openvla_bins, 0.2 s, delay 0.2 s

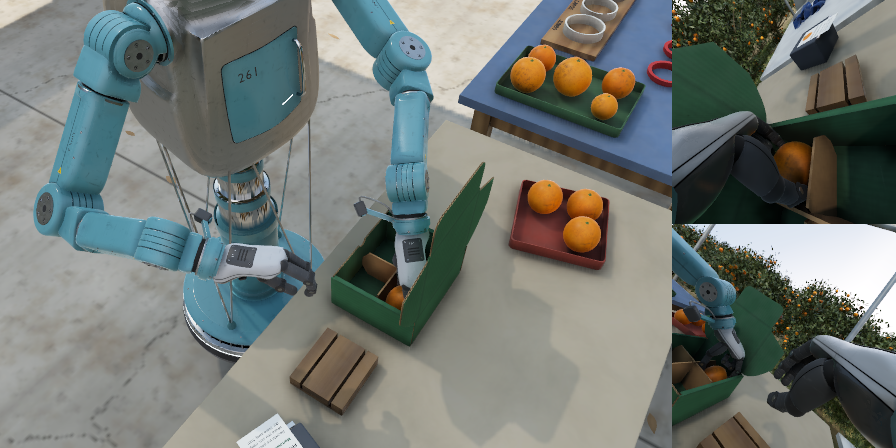R -59 101 985, 57 53 62, 80 -20 -56, 20, tips 15 30 124, 24 64 125, 6 64 125. L 131 138 1145, 3 68 73, -14 -72 68, 43, tips 16 -7 125, 15 -84 125, 6 -45 63. Base. Camera 1812, 1 -66 -75

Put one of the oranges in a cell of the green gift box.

128 128 128 128 128 128 52 128 128 128 128 128 128 128 128 128 128 118 116 128 128 128 127 128 129 128 128 126 128 128 128 129 128 128 128
